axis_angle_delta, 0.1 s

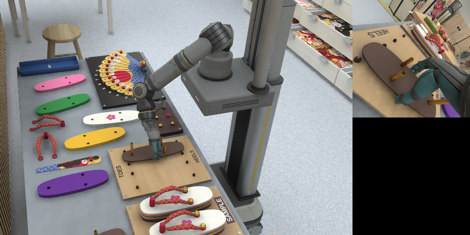R 399 270 16, 3 2 -100, -1 100 2, 68, tips 13 0 105, 18 80 106, 3 81 106. Base. Camera 708 1329 984, -28 -75 -60, -95 31 5

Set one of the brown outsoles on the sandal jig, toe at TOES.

position: -0.1 0.0 -0.4; rotation: 0.65 -0.54 -0.53 0.1; gripper: 5.3; thumb: 0.0 0.5 0.0; index: 0.0 -0.3 0.1; middle: 0.0 -0.1 0.0
base: 0.0 0.0 0.0
